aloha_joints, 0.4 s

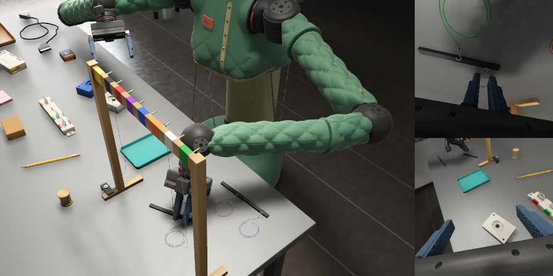R joints 61 57 -45 141 -105 63 20, 586 -102 956, 45 68 -58, 85 -53 4, 110. L joints 73 63 -70 104 -122 78 -124, 857 452 808, 51 14 -85, -26 96 0, 15. Torso joints 450. Camera 1305 927 1658, -57 -48 -66, -64 77 -1
[1.279, 1.103, -1.214, 1.821, -2.132, 1.368, -2.166, 0.14, 1.064, 0.993, -0.784, 2.458, -1.839, 1.104, 0.355, 1.00, 0.450]

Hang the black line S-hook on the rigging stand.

[1.265, 1.100, -1.220, 1.816, -2.144, 1.351, -2.161, 0.12, 1.064, 0.993, -0.784, 2.458, -1.839, 1.104, 0.355, 1.00, 0.450]
